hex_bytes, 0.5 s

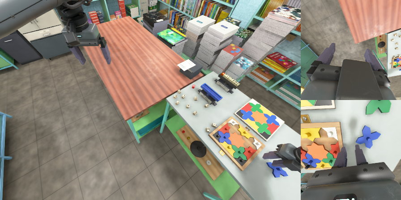R 548 565 34, -1 100 0, 67 1 -75, 29. L -221 289 372, 0 100 0, 100 0 2, 94. Base. Camera 1418, 0 85 53, 100 0 0

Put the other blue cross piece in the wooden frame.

89CAC38497F17F27BBB25800800800800800800000800800800
